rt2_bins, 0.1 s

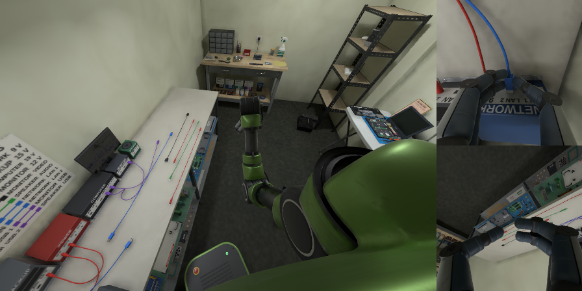R 583 -383 1201, 27 12 -96, -39 92 0, 16, tips 0 -17 130, 12 16 131, -12 16 131. L 247 737 900, 12 1 -99, -70 71 -8, 8, tips 0 14 144, 12 -11 146, -12 -12 147. Base. Head -24 50. Camera 103 -31 1756, 59 -26 -77, -41 -91 0

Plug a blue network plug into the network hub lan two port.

0 128 128 128 128 128 128 223 128 128 128 128 128 128 128 128 128 128 128 128 128 128 128 255 128 128 128 128 128 128 128 128 128 128 128 128 128 128
